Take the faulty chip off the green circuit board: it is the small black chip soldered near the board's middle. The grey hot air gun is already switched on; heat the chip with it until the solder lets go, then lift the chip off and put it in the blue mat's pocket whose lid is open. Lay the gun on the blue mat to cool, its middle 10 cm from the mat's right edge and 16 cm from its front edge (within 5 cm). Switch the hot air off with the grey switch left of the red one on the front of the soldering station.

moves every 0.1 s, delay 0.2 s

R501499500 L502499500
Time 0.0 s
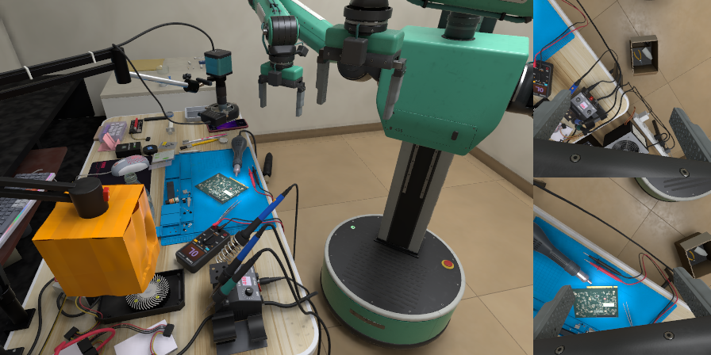C535 R509604480500600501584501446110e500539572 L537564388501600501584500446110e629523379

hold
R502500501e498498499 L502500500e498499499
R502500501e497496499 Le499496498
Re496493498 Le499494496
Re495491497 L501500501e499493496
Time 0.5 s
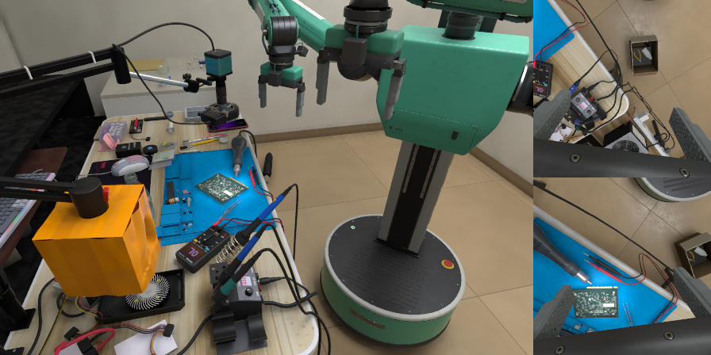C535 R510604480500600501584501446110e500539572 L537565388501600501584500446110e629523379

Re494489497 Le498490495
Re493489496 Le499489495
Re493488496 Le499488494
Re493487496 L502500500e499488494
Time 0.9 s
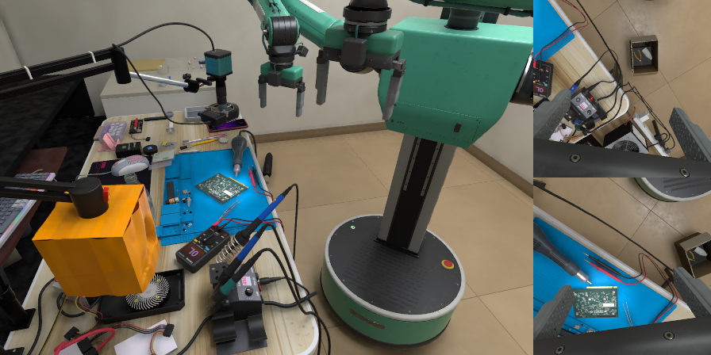C535 R509604480500600500584500446110e498535571 L537565388501600501584500446110e630519377

Re493487496 L502499500e499488494
Re493488495 Le498489495
Re493489496 Le498489495
R502498501e494490496 Le498490496
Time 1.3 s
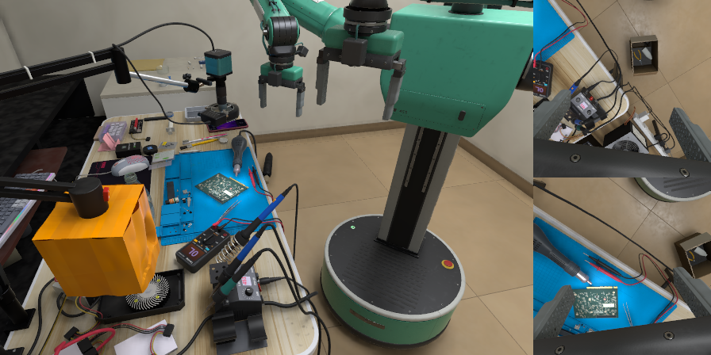C535 R509604480500600501584501446110e496530570 L537565388501600501584500446110e630514375

Re494492497 Le498491497
Re495495497 L502498500e498494498
Re496497498 Le498496498
R501498500
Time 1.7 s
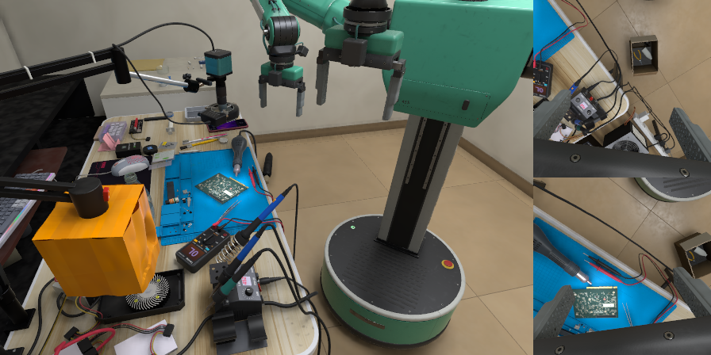C535 R510604480500600501584501446110e494525568 L537565388501600501584500446110e630509373

hold
hold
hold
R495504507500497500480 L504501504503496505462
R489509513500495500500 L506505508506491509500
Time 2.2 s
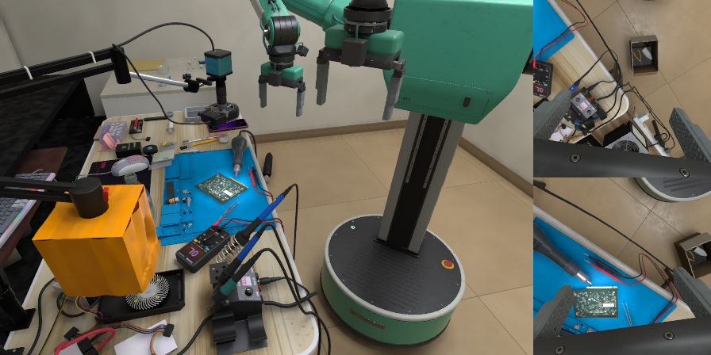C535 R509604480500600501584501446110e493524568 L537565388501600501584500446110e630508372

R486512517501493500500 L507509509508488512500
R485514518501492500500 L506512510511486513500
R483515519501491500500 L504514511515483514500
R482514519501491500500 L504515512518480514500e530519478
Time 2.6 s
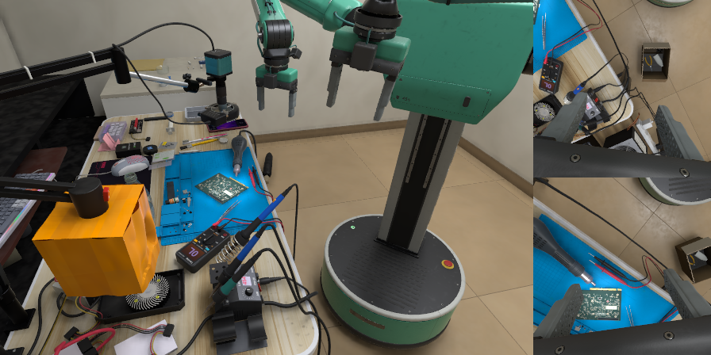C535 R505607484500600501587500451090e496520571 L539567391490599507589512455072e636509368

R483514519501492500500 L505515513521477514500e532520479
R483515519501492501500 L505516514525475513500e533525479
R483515519501491501500 L506517515529473512500e533530480
R482515519501491500500 L506517514532472511500
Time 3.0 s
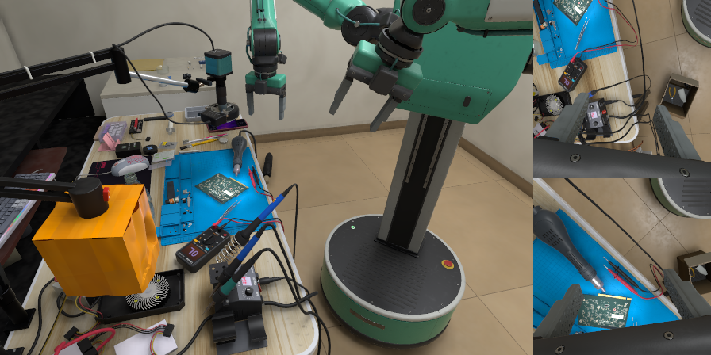C535 R498614492501600502593500463090e501515573 L540573396467591523592537488072e649516359

R483515519501492500500 L506517514535471509500
R483515519501492500500 L506518514538470507500
R483514519501492500500 L507518514540470505500e523520492
R483514519501491500500 L508518513543470503500e514508497
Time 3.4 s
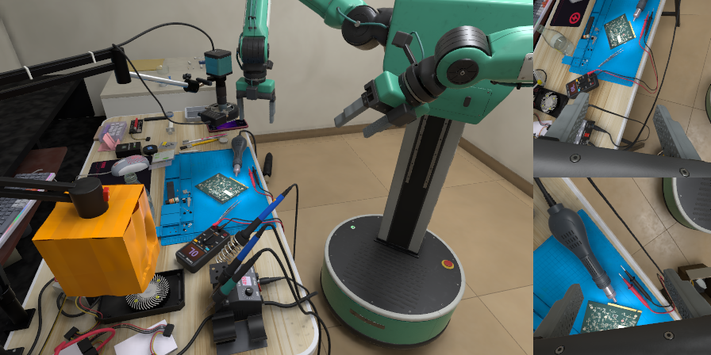C535 R490621500501600504597500475090e502513574 L542581401440569541579543542072e663528352

R483515519501491501500 L508517513544470502500
R483515519501492501500 L507517511544471501500
R482515519501492500500 L507518510544472501500
R483514518501492500500 L508520508543474500500e495536493
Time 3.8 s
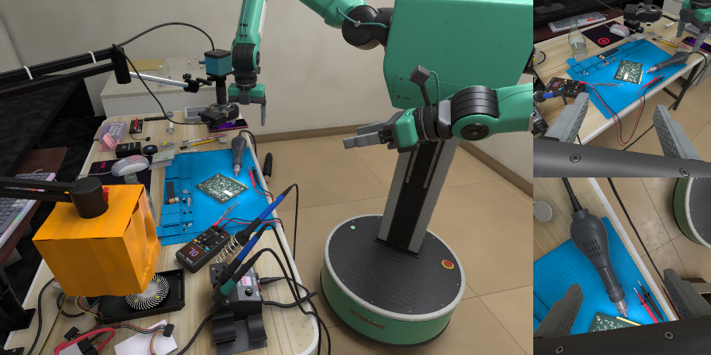C535 R483628507500600505599500487090e502513574 L544589407419541542548505587072e669531350

R486512515501492500500 L509519507541475500500e495547494
R489510513501494500500 L509519507540476500500e496553495
R494506508 L509519507538477501500
L509517507535479501500
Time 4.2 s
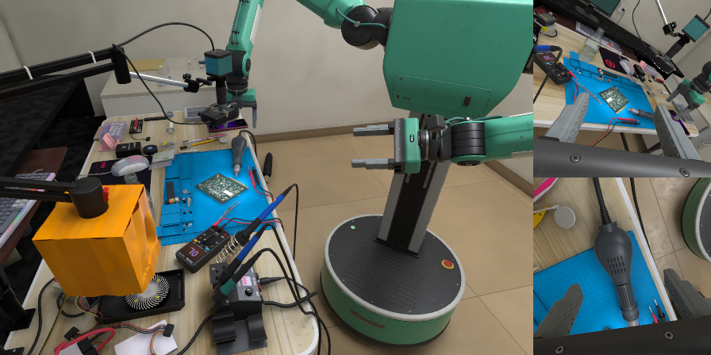C535 R475634515500600506600500499090e501514573 L547597410405519526513449585072e666542348

L509517505531480502500
L509517505529481502500e496555508
L508516505525483503500e494550511
L507514504522485503500
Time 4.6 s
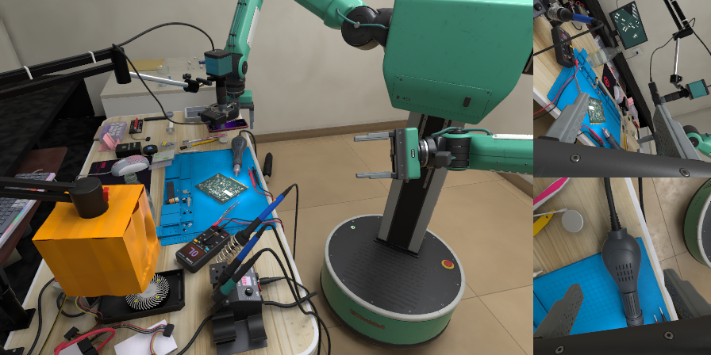C535 R473636517500600507600500501090e501515573 L550605413401511502491414550072e666567348

L507512504519486503500
L507510503516488503500
L504505502509493502500
hold
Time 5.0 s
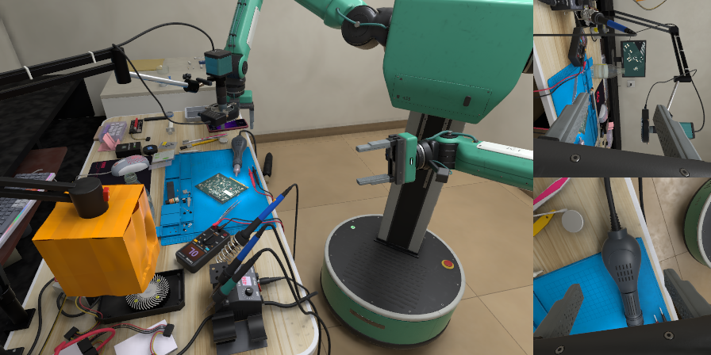C535 R473636517500600507600500501090e501515573 L553611415402510483487402516072e664586353

L501499500
hold
hold
hold
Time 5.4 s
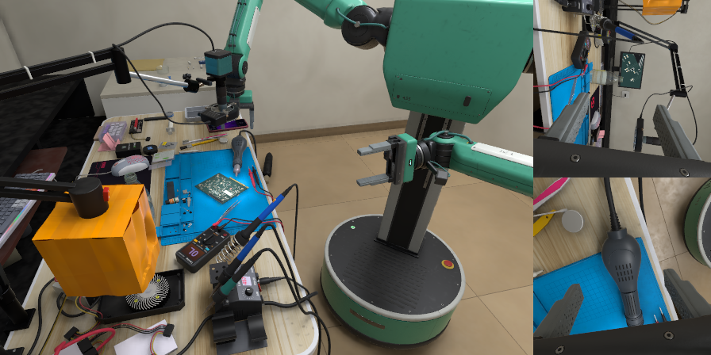C535 R473636516500600507600500501090e501515573 L554613415403510477488401507072e664592355

R502498501 L502499501
R502497501
L502498501
R502498500
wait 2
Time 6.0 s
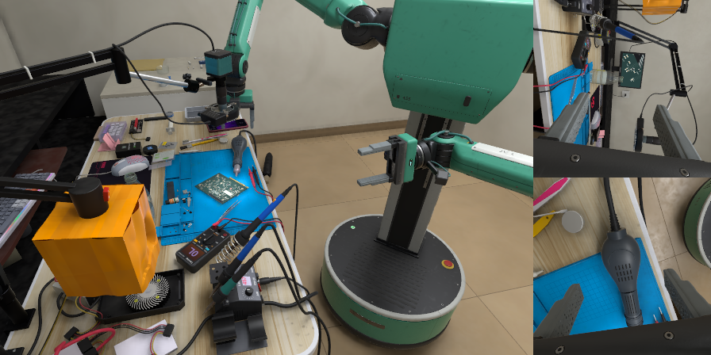C535 R474635517500600507600500501090e501515573 L554613415403510477488401507072e664592355

R501507501500499500500
R501516501
R501526502500499500500
R501531502
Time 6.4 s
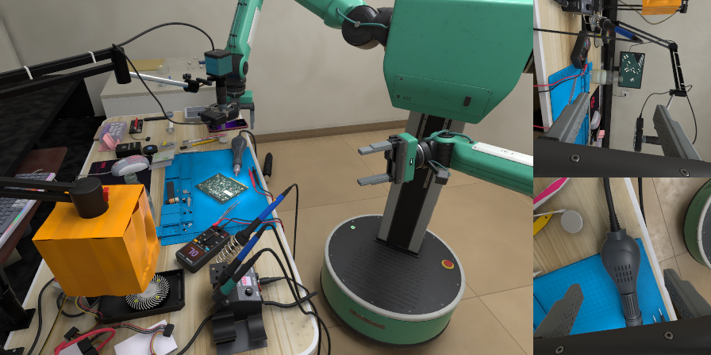C535 R474637517500600507600500502090e501515573 L554612415403510477488401507072e664592355

R501531502
R501528501
R501522500
R502516500
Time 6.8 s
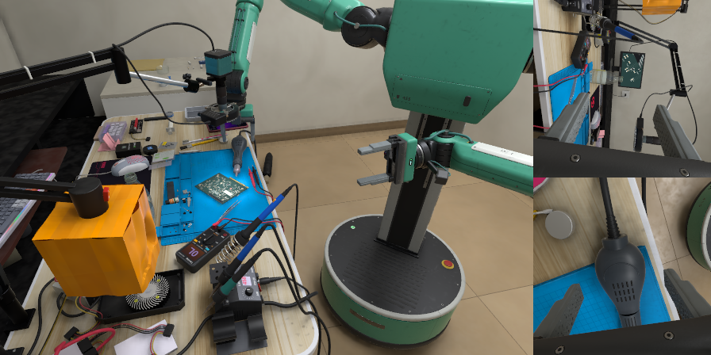C535 R474650517500600507600499503090e495524572 L554613415403510477488401507072e664592355

R501508500
hold
hold
R502498500500499501460
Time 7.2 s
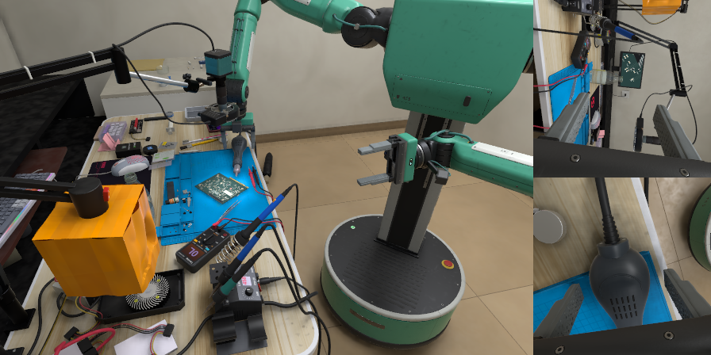C535 R474656517500600507600500503090e493530571 L554613415403510477488401507072e664592355

R501498500500499500460
R501499500500500500460
R501499500500501500460
R501499500500500500490
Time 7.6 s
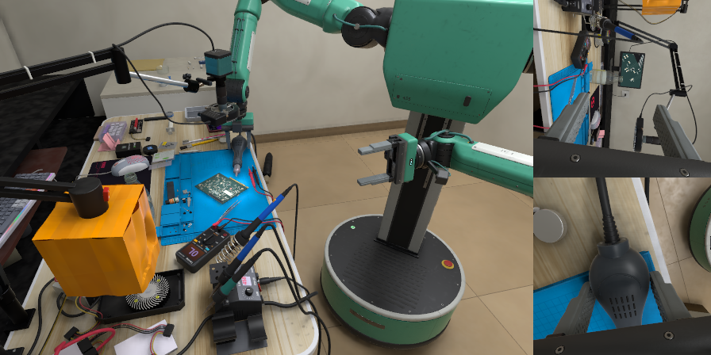C535 R474656517500600507600500503058e493530571 L554613415403510477488401507072e664592355

R501499500500500500490
R501499500500500500490
hold
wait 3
R505490501
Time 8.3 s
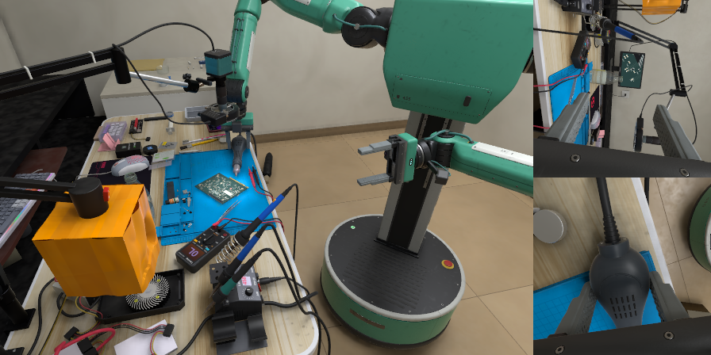C535 R474656517500600507600500503058e493530571 L554613415403510477488401507072e664592355

R510479502
R515466502500502501500 L502499500
R520460500500505500500
R523467495500512500500
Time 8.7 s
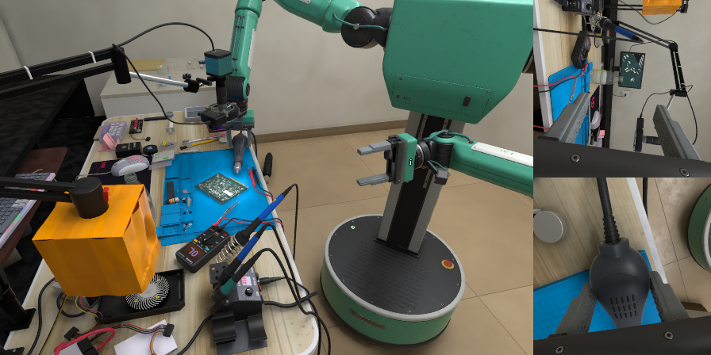C535 R475653518500600507600500503058e494526571 L554613415403510477488401507072e664592355

R524478489501519499500
R524486485501524499500
R524489483500526499500
R525491483500526499500
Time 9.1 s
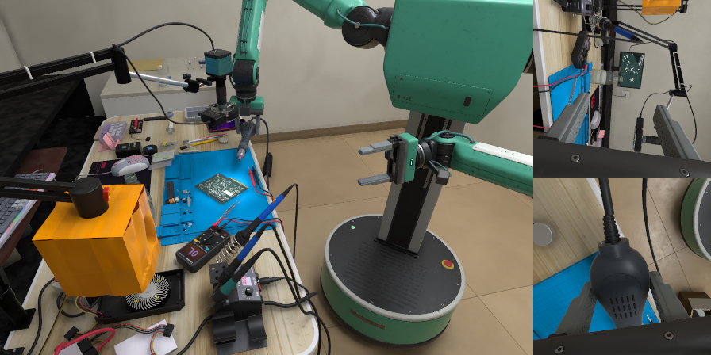C535 R484640516501600507599500487058e499516572 L554613415403510477488401507072e664592355

R525490482500526499500
R525490482501527499500
R524490481501527500500
R523491479500527500500
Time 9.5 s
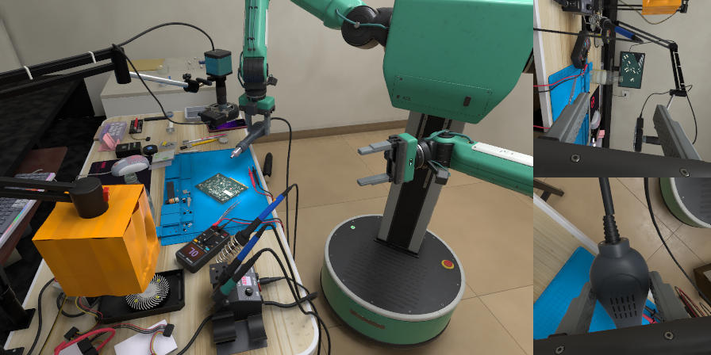C535 R493636508504600507587500451058e499518573 L554613415403510477488401507072e664592355

R522492476500527499500
R520493473500526499500
R519494468500526499500
R517495464500527499500
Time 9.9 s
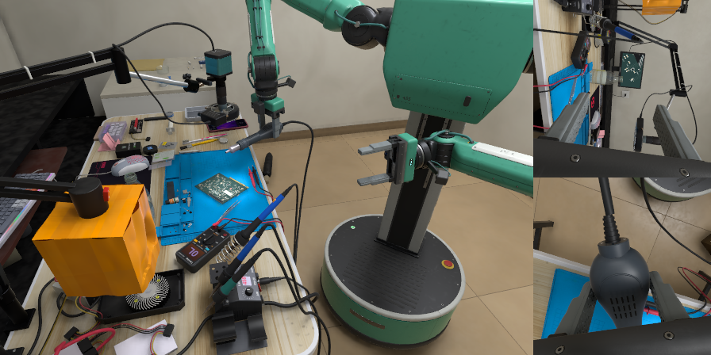C535 R502633500506600505562500421058e496524572 L554613415403510477488401507072e664592355

R515495460500527499500
R513496456500527499500
R513497453500526499500
R512498451500526499500
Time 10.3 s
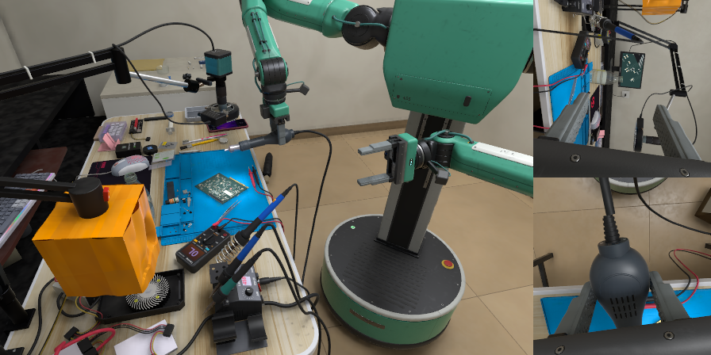C535 R509631485509600503528500404058e489543569 L554613415403510477488401507072e664592355

R511497450500527499500e491574457
R510497450500527499500
R508497450499526499500 L501500502
R503498451499525499500 L496504508
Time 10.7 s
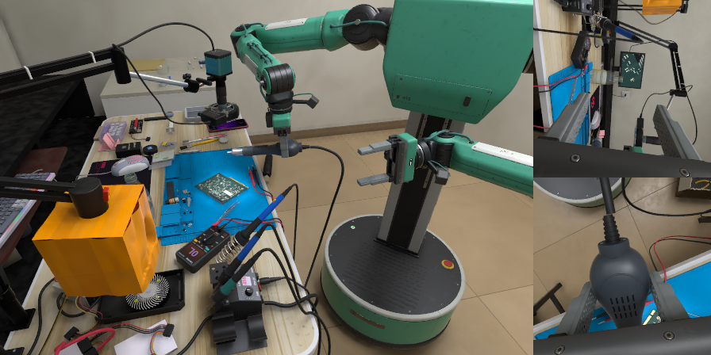C535 R513631465511599499489500401058e483576555 L554613415403510477488401507072e664592355

R496498455499523499500 L489508515e479510508
R493499464499517499500 L481513524e468516514
R494499476499511499500 L476516530e462521520
R497498489499506500500 L473517532e462522523
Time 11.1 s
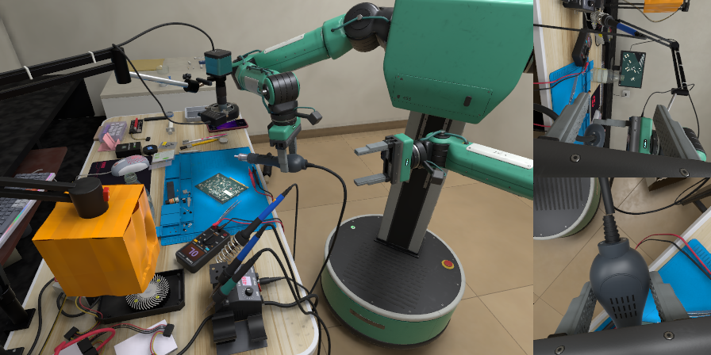C535 R514630445512599495455501411058e483594535 L552614418403510477488401507072e660594357

R500497497 L471515530e463519524
L468512527e464515524
L468510523e467511523
L473507517e475507518
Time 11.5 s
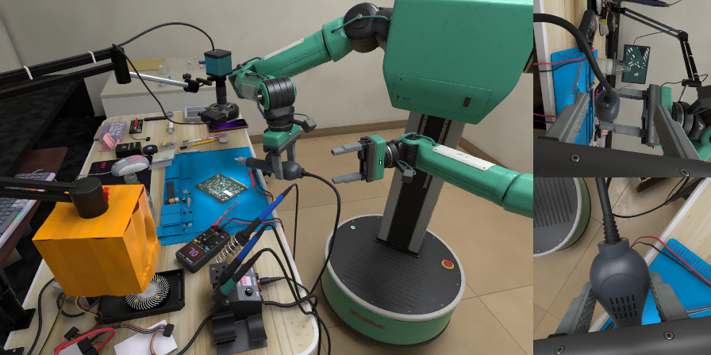C535 R512630438512599493446500416058e483598530 L540621431403510477488401507072e644603366

L481504512e482504513
L491502506
R502498500
hold
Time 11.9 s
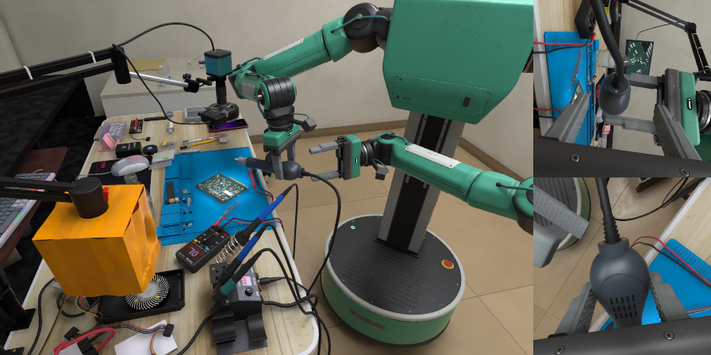C535 R512630438512599493446500416058e483598529 L528625438403510477488401507072e633606374

L502498501
hold
L498500500
L493504499499500499500
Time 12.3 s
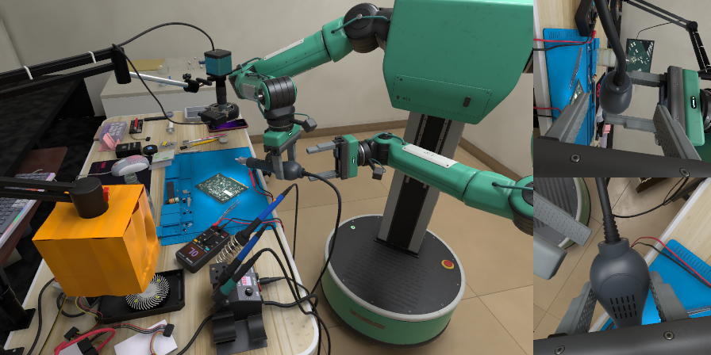C535 R512630438512599493446500416058e483598529 L527625438403510477488401507072e632607374

L487506498
L483506497
L482504496
L481502495
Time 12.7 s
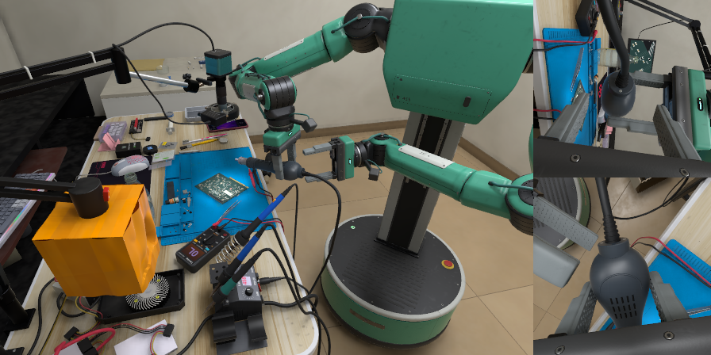C535 R512630438512599493446500416058e483598529 L524627438403511477487401508072e631607375

L482501496e490493503
L486501496e491493502
L491500498e494496502
L496500499e498500501
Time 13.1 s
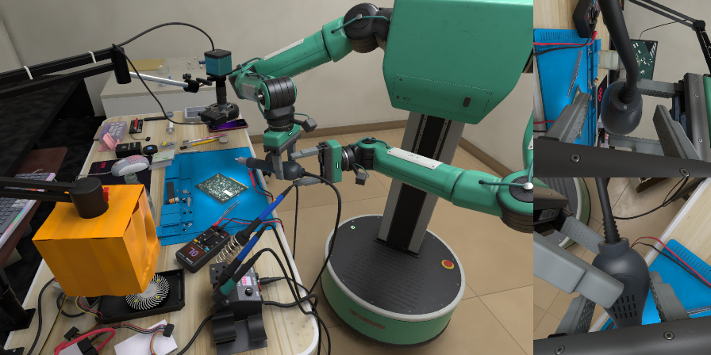C535 R512630438512599493446500416058e483598529 L516629436403511477487401508072e627606377

hold
hold
L502498501500500500460
L502499500500500500460
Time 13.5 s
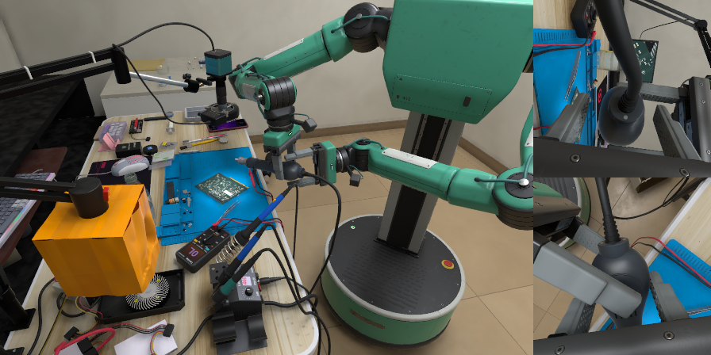C535 R512630438512599493446500416058e483598529 L513629436403511477487401508072e625605378

L501499500500500500460
L501498500500500500460
L501498500500500500490
L501499500499500500490
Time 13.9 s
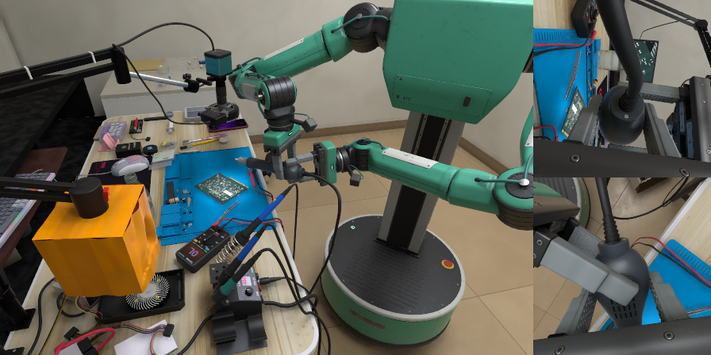C535 R512630438512599493446500416058e483598529 L513629436403511477487401508044e625605378

L501499500499500500490
hold
hold
hold
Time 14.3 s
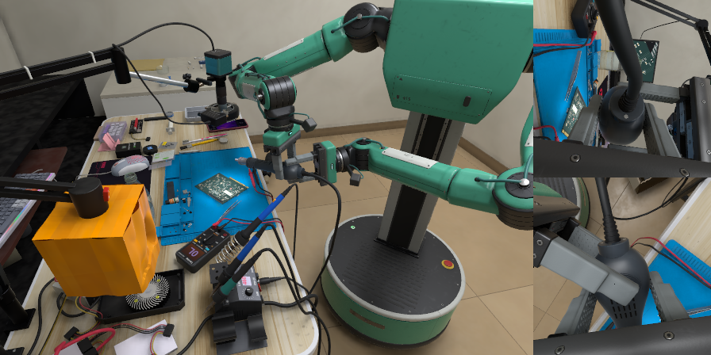C535 R512630438512599492446500416058e483598530 L513629436403512477486401508044e625605378

hold
R501499501500500500524
hold
hold
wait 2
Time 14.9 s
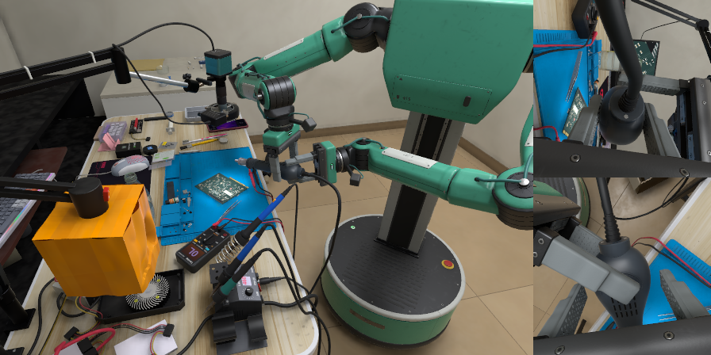C535 R512630438512599492446500416082e483598530 L513629436403512477486401509044e625605378

hold
R501495500
R500486501
R499474503500499501500
R497464506500498501500e492484497
R496465515501493503500e488470508
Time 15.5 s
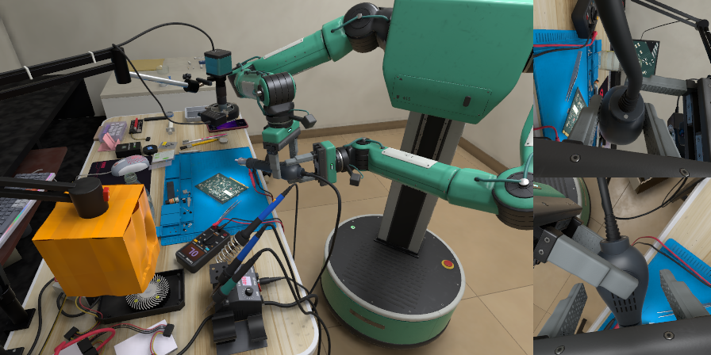C535 R512627438512599492446500416082e483597529 L513629436403512477486401509044e625605378

R492477531502485505500e491464525
R490491546503478508500e497464543
R489502554503473509500
R487507553502470509500
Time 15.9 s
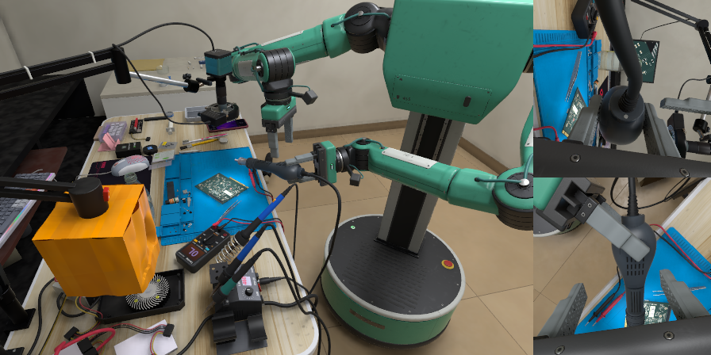C535 R509616447507600495459499409082e479586534 L513629435403512477486401508044e625605378

R484511549501468509500
R481514544500467508500 L501497500499501499500
R479517539500466507500 L499496500497501496500
R477520534499465506500 L496494499495501493500
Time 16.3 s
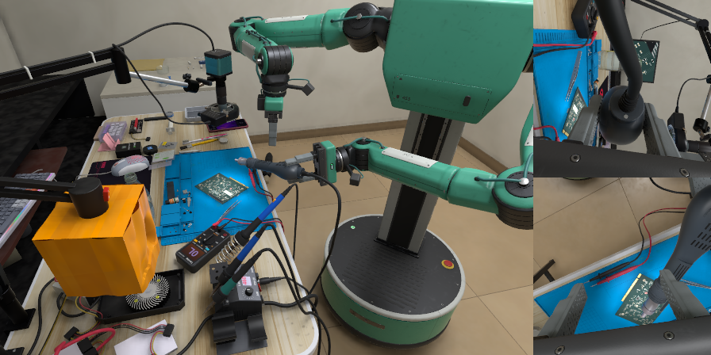C535 R502619468495600498502498400082e482567557 L513629436403512477486401509044e625605378

R475521529498464506500 L494493499493501491500
R474521525496464506478 L494492499492502490500
R474520520495465505500 L494492500492502490500
R474517514494465505500 L494492499493502490500
